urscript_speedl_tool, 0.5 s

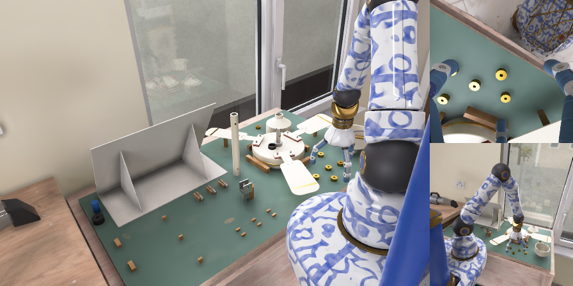R 350 644 871, 0 100 0, -81 0 -59, 130, tips 0 -73 146, 63 36 147, -62 36 147. Base. Camera 733, -4 52 85, 100 8 0

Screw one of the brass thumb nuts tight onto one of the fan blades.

speedl(in_tool([0.000, 0.000, 0.000, 0.00, 0.00, 0.00]), a=5)
rq_move(51)
set_thumb([0.000, 0.006, -0.001])
set_index([-0.006, -0.003, 0.001])
set_middle([0.004, -0.002, 0.001])
set_base([0.000, 0.000, 0.000])
